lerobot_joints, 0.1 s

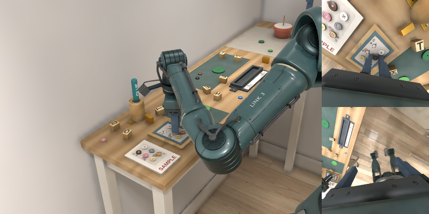R joints 119 4 -84 89 -61 98 -92, 347 63 1177, 0 0 -100, 0 -100 0, 110. L joints -50 44 63 120 67 -105 70, 177 536 904, 1 0 -100, 99 -14 1, 19. Torso joints 405. Base. Camera -677 561 1508, 85 1 -53, -2 -100 -6
{"right_j1.pos": 119.0, "right_j2.pos": 4.2, "right_j3.pos": -83.6, "right_j4.pos": 88.8, "right_j5.pos": -61.0, "right_j6.pos": 98.2, "right_j7.pos": -91.6, "right_grip.pos": 100, "left_j1.pos": -50.2, "left_j2.pos": 43.9, "left_j3.pos": 62.8, "left_j4.pos": 120.5, "left_j5.pos": 67.1, "left_j6.pos": -105.1, "left_j7.pos": 69.8, "left_grip.pos": 17, "t1.pos": 405.3, "forward.pos": 0.0, "left.pos": 0.0, "turn_left.pos": 0.0}

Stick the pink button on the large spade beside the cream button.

{"right_j1.pos": 119.0, "right_j2.pos": 4.2, "right_j3.pos": -83.6, "right_j4.pos": 88.8, "right_j5.pos": -61.0, "right_j6.pos": 98.2, "right_j7.pos": -91.6, "right_grip.pos": 100, "left_j1.pos": -49.9, "left_j2.pos": 45.7, "left_j3.pos": 67.5, "left_j4.pos": 119.4, "left_j5.pos": 69.8, "left_j6.pos": -109.0, "left_j7.pos": 69.0, "left_grip.pos": 27, "t1.pos": 405.3, "forward.pos": -0.1, "left.pos": 0.1, "turn_left.pos": 0.0}
